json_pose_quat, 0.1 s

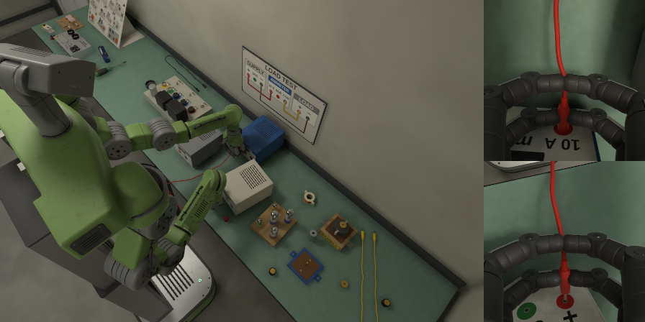R 354 -45 35, 4 26 -97, 17 95 26, 0, tips 19 -6 130, 18 5 130, -18 10 129, -18 -10 129. L 593 68 33, -4 -4 -100, -1 100 -4, 0, tips 19 4 129, 18 -6 129, -18 -10 129, -18 10 129. Base. Camera 36 -586 1245, 38 41 -83, 74 -68 0
{"right": {"position": [0.354, -0.045, 0.035], "rotation": [0.010, 0.087, 0.988, 0.130], "gripper": 0.000, "thumb": [0.019, -0.006, 0.130], "index": [0.018, 0.005, 0.130], "middle": [-0.018, 0.010, 0.129], "ring": [-0.018, -0.010, 0.129]}, "left": {"position": [0.593, 0.068, 0.033], "rotation": [0.018, 0.003, -1.000, 0.022], "gripper": 0.000, "thumb": [0.019, 0.004, 0.129], "index": [0.018, -0.006, 0.129], "middle": [-0.018, -0.010, 0.129], "ring": [-0.018, 0.010, 0.129]}, "base": [0.000, 0.000, 0.000]}

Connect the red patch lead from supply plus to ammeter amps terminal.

{"right": {"position": [0.359, -0.045, 0.033], "rotation": [0.010, 0.088, 0.988, 0.130], "thumb": [0.019, 0.017, 0.109], "index": [0.018, -0.028, 0.097], "middle": [-0.018, -0.022, 0.100], "ring": [-0.018, 0.022, 0.101]}, "left": {"position": [0.591, 0.069, 0.033], "thumb": [0.018, -0.017, 0.110], "index": [0.018, 0.027, 0.098], "middle": [-0.018, 0.021, 0.101], "ring": [-0.018, -0.022, 0.101]}}
